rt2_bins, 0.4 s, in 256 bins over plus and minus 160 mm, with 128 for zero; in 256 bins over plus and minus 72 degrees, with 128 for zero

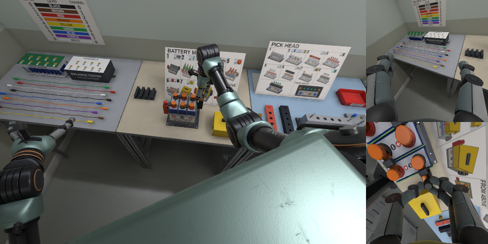R 573 -324 167, 0 -1 -100, 62 -79 1, 8, tips 0 -13 145, 12 13 146, -12 11 146. L 530 282 348, 93 4 -37, -5 -97 -25, 126, tips 0 75 145, 12 -74 147, -12 -74 147. Base. Camera 116 -26 801, 47 -20 -86, -39 -92 0

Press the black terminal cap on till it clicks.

0 128 127 122 128 128 128 255 128 128 128 128 128 128 128 128 128 128 128 128 128 128 128 0 128 128 128 128 128 128 128 128 128 128 128 128
